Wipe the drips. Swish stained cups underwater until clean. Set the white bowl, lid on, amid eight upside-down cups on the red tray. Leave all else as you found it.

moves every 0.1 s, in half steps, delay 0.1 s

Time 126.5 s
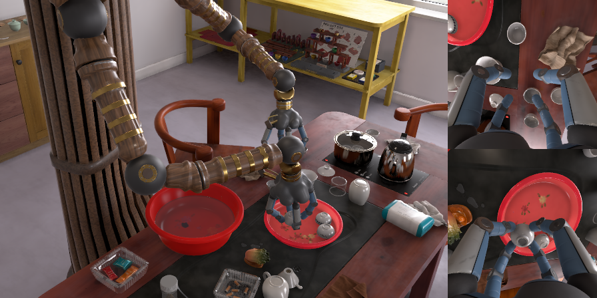C532 R559759565511599513598488512047t500467678i533500679m500533679r467500679e449691522 L562757658506598480401504487071t500545679i546500679m500455679r454500679e506669762

R526516513483490514500 L523518553528498509500e551478480
R517510509489492509500 L514512536520498507500e536488482
R507504505493496504500 L507504524513498502500e523492487
R501500502497498502500 L500500509
L498498501503500501500
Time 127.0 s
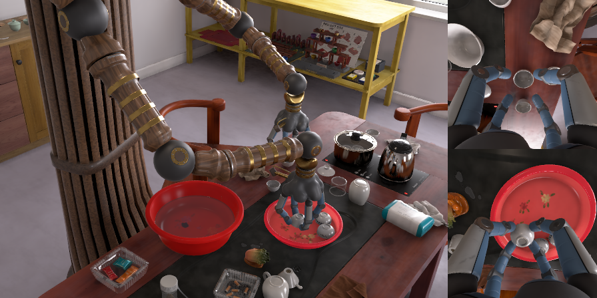C532 R564763567500600500598500520047t500467678i533500679m500533679r467500679e467682527 L567761670500600499401500486071t500545679i546500679m500455679r454500679e517664758

hold
hold
hold
hold
R495500496 L496498498
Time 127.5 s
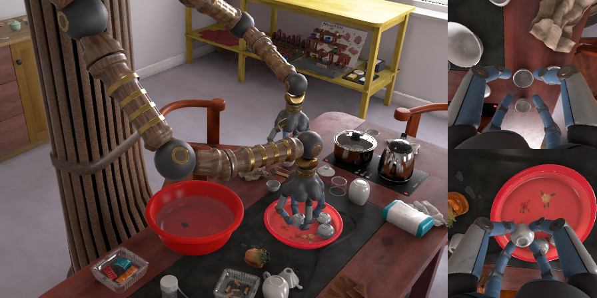C532 R564763567500600500598500521047t500467678i533500679m500533679r467500679e468682527 L567761670500600500401500486071t500545679i546500679m500455679r454500679e517663758

L495498496
hold
hold
hold
R496506498 L496506500500496500500i499500500m500502500r502500500
